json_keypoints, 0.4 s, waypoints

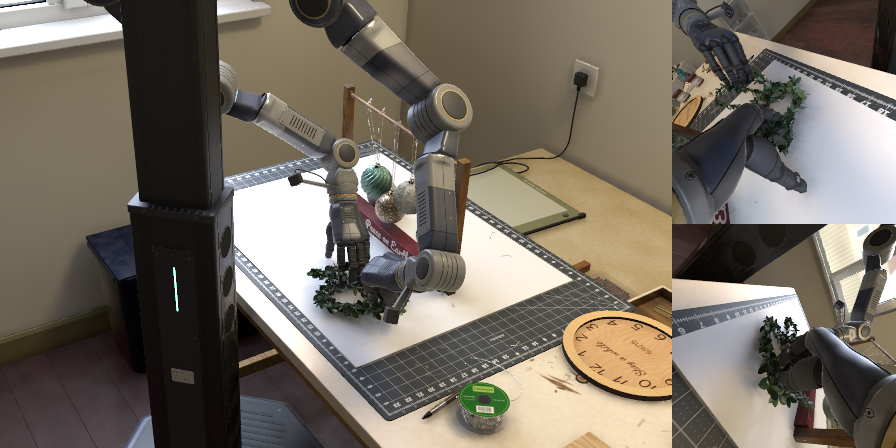R -53 -367 128, 45 2 -89, 38 90 21, 0, tips 18 35 126, 25 52 126, 4 49 125, -13 47 121, -28 49 109. L 97 -250 86, -5 8 -100, 87 49 -1, 96, tips 15 12 123, 21 -106 124, 4 -107 125, -13 -107 121, -28 -104 102. Camera -1387 -538 1088, 84 17 -51, 21 -98 3
{"right": {"points": [-106.9, -368.8, 235.2, -57.1, -375.7, 125.7, -49.3, -357.4, 130.0], "thumb": [17.9, 35.0, 126.1], "index": [25.0, 51.8, 126.2], "middle": [3.5, 49.0, 125.0], "ring": [-12.7, 46.9, 121.3], "little": [-28.0, 48.6, 109.1]}, "left": {"points": [103.6, -259.7, 205.2, 148.0, -221.8, 85.4, 46.6, -278.2, 86.1], "thumb": [15.5, 12.1, 123.0], "index": [21.2, -105.7, 124.2], "middle": [3.9, -106.8, 124.9], "ring": [-12.6, -107.0, 121.2], "little": [-27.8, -104.5, 102.1]}}

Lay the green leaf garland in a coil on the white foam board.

{"right": {"points": [-110.9, -365.3, 232.8, -60.8, -369.3, 123.3, -54.1, -351.0, 127.6], "thumb": [18.9, 71.0, 110.1], "index": [19.0, 32.7, 118.2], "middle": [4.5, 42.0, 121.0], "ring": [-12.7, 46.8, 121.3], "little": [-27.9, 48.6, 109.1]}, "left": {"points": [104.3, -260.2, 204.6, 149.0, -222.5, 84.9, 47.2, -278.0, 85.5], "thumb": [15.4, 12.2, 123.0], "index": [21.2, -105.7, 124.3], "middle": [3.9, -106.5, 125.0], "ring": [-12.5, -107.6, 121.2], "little": [-28.0, -104.5, 102.4]}}
